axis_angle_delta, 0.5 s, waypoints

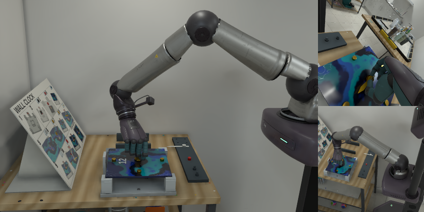R 553 -86 907, 0 0 -100, -39 92 0, 4, tips 18 33 106, 18 59 108, 6 45 62, -10 43 56, -22 42 51. Base. Camera 599 789 1352, -12 -95 -28, -99 11 4

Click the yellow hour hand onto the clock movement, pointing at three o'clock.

position: 0.0 0.0 -0.4; gripper: 0.7; thumb: 0.0 -0.3 0.0; index: 0.0 0.2 0.0; middle: 0.0 0.0 0.0; ring: 0.0 0.0 0.1; little: 0.0 0.0 0.0
base: 0.0 0.0 0.0
